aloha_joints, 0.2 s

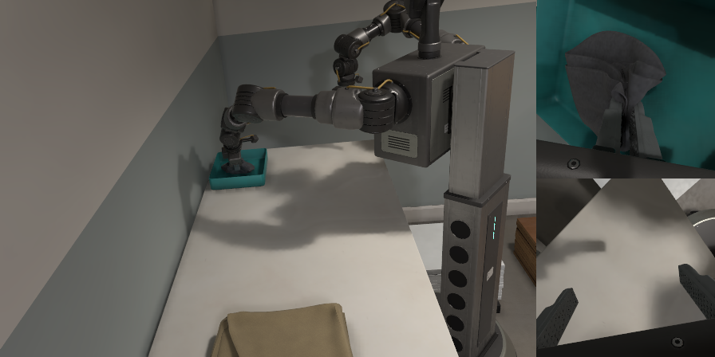R joints 112 27 -118 108 -68 14 66, 507 -211 151, 0 0 -100, -98 -22 0, 110. L joints 94 21 -131 62 -24 16 -166, 746 206 49, 38 -34 -86, -64 57 -52, 10. Torso joints 708. Base. Camera -675 1388 867, 65 -62 -43, -72 -68 -11
[1.643, 0.372, -2.278, 1.081, -0.413, 0.275, -2.891, 0.09, 1.960, 0.476, -2.052, 1.889, -1.184, 0.240, 1.157, 1.00, 0.708, 0.000, 0.000, 0.000]

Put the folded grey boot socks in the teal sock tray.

[1.649, 0.359, -2.287, 1.067, -0.438, 0.296, -2.886, 0.18, 1.960, 0.476, -2.052, 1.889, -1.184, 0.240, 1.157, 1.00, 0.708, 0.000, 0.000, 0.001]
